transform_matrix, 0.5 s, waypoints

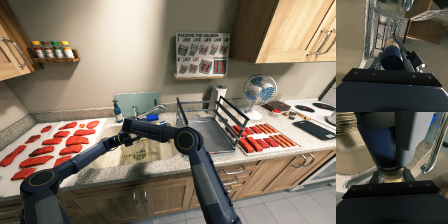R 654 4 305, 57 -51 -64, 81 23 53, 53. L 634 88 300, 16 -97 17, 13 19 97, 50. Base. Head -8 32. Camera 63 -11 808, 84 -12 -53, -14 -99 0
right matrix: 0.129 0.815 0.565 0.654 0.827 0.226 -0.514 0.004 -0.547 0.534 -0.645 0.305; gripper: 0.053
left matrix: 0.979 0.129 0.160 0.634 0.133 0.194 -0.972 0.088 -0.157 0.972 0.173 0.300; gripper: 0.050
base: 0.000 0.000 0.000
head: -0.139 0.560

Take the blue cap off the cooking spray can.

right matrix: 0.122 0.813 0.570 0.654 0.833 0.228 -0.504 0.004 -0.540 0.536 -0.649 0.306; gripper: 0.068
left matrix: 0.986 0.077 0.147 0.633 0.131 0.187 -0.974 0.089 -0.102 0.979 0.174 0.300; gripper: 0.040
